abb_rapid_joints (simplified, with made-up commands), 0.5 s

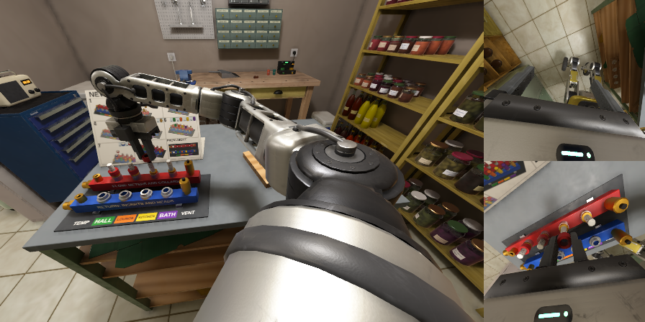R joints 84 44 -71 77 -98 103 101, 526 -291 134, 0 0 -100, -94 -34 0, 25. L joints -7 128 38 116 136 -95 43, 306 265 317, 0 0 -100, 0 -100 0, 110. Torso joints 383. Base. Head -62 38. Camera 81 -76 428, 37 -69 -62, -88 -47 0
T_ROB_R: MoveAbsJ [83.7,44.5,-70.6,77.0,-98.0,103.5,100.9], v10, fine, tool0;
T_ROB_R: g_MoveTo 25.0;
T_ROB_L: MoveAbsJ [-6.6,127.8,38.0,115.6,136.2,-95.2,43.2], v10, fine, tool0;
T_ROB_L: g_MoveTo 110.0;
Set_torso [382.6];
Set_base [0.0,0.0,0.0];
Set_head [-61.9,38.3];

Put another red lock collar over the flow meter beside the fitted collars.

T_ROB_R: MoveAbsJ [83.4,44.0,-70.4,76.5,-98.3,103.2,100.7], v10, fine, tool0;
T_ROB_R: g_MoveTo 18.9;
T_ROB_L: MoveAbsJ [-6.6,127.9,38.1,115.3,136.3,-95.4,43.1], v10, fine, tool0;
